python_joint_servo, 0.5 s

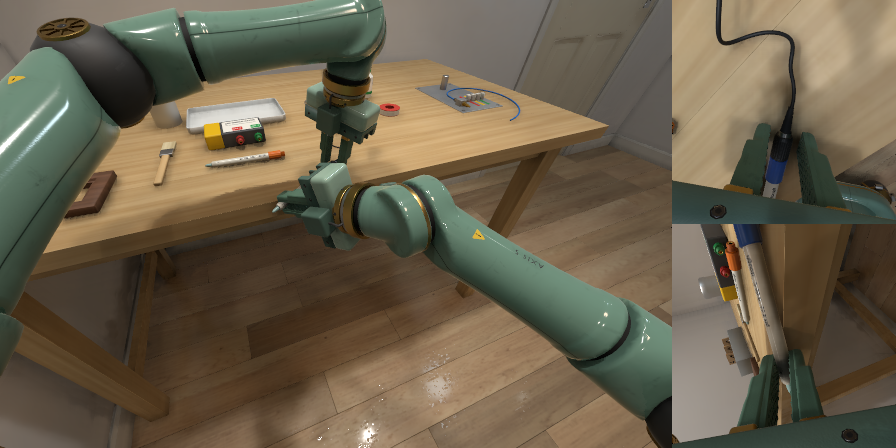R joints 97 -1 -74 89 -127 41 -97, 563 261 8, 14 93 -34, -2 -35 -94, 11. L joints 135 32 -99 75 136 -122 75, 694 250 19, 5 18 -98, -13 -97 -19, 25. Torso joints 47. Camera 296 38 275, 65 34 -68, 46 -89 0
right.servo_j([1.688, -0.015, -1.296, 1.553, -2.215, 0.708, -1.699])
right.gripper.move(0.011)
left.servo_j([2.348, 0.565, -1.735, 1.313, 2.375, -2.124, 1.315])
left.gripper.move(0.025)
torso.move(0.047)

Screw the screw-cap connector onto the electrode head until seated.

right.servo_j([1.688, -0.014, -1.296, 1.553, -2.216, 0.711, -1.696])
right.gripper.move(0.000)
left.servo_j([2.273, 0.659, -1.611, 1.253, 2.458, -2.034, 1.156])
left.gripper.move(0.008)
